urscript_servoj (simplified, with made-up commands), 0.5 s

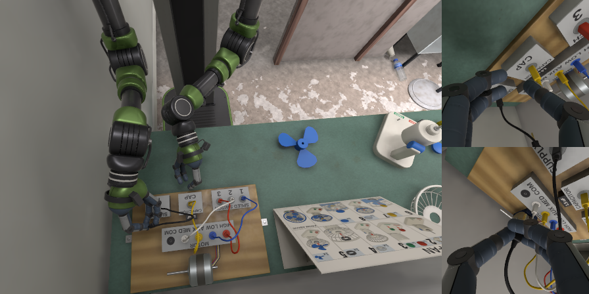R joints -8 13 103 152 54 61, 701 -161 179, 57 20 -79, -69 64 -33, 0, tips 0 -9 143, 12 0 144, -12 13 147. L joints -40 8 94 122 64 94, 588 -60 90, 57 -19 -80, 72 59 37, 20, tips 0 19 145, 12 -19 147, -12 -18 147. Torso joints 614. Base. Camera 718 -8 776, -33 10 -94, 13 99 6
right: servoj([-0.1349, 0.2276, 1.7943, 2.6604, 0.9457, 1.0573])
right: rq_move(255)
right: set_thumb([0.000, -0.009, 0.143])
right: set_index([0.012, 0.000, 0.144])
right: set_middle([-0.012, 0.013, 0.147])
left: servoj([-0.7067, 0.1402, 1.6403, 2.1326, 1.1192, 1.6432])
left: rq_move(215)
left: set_thumb([0.000, 0.019, 0.145])
left: set_index([0.012, -0.019, 0.147])
left: set_middle([-0.012, -0.018, 0.147])
set_torso([0.614])
set_base([0.000, 0.000, 0.0000])

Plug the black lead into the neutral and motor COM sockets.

right: servoj([-0.1505, 0.2806, 1.5528, 2.5616, 0.7885, 1.2008])
right: set_thumb([0.000, -0.003, 0.141])
right: set_index([0.012, -0.002, 0.143])
right: set_middle([-0.012, 0.001, 0.142])
left: servoj([-0.6969, 0.1209, 1.6623, 2.1362, 1.1134, 1.6349])
left: set_index([0.012, -0.019, 0.146])
set_base([0.000, 0.000, 0.0003])
